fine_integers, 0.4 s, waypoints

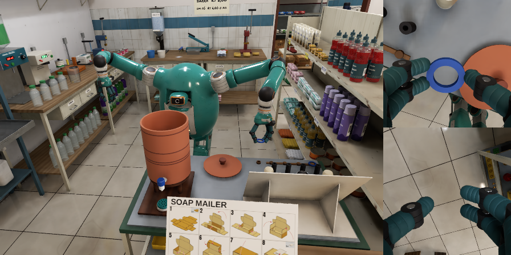R 291 -394 1110, 0 0 -100, 2 100 0, 28, tips 0 -23 145, 12 22 146, -12 22 147. L 302 521 1003, 10 -2 -99, 63 -77 8, 35, tips 0 26 145, 12 -26 146, -12 -26 146. Base. Camera 1433 622 1666, -81 -34 -47, -36 93 -4
29125,-39424,111011,-288,-31367,-42,2792,0,-2302,14508,1152,2208,14642,-1151,2194,14669,30233,52079,100337,29054,10427,1372,3533,0,2650,14512,1151,-2578,14637,-1152,-2609,14630,0,0,0

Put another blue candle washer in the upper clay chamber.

29127,-39426,111011,-287,-31371,-54,2815,0,-2322,14501,1152,2215,14639,-1152,2233,14670,36554,41700,108200,30365,5224,2070,2090,0,2177,14412,1152,-2321,14595,-1152,-2125,14535,1,-14,1
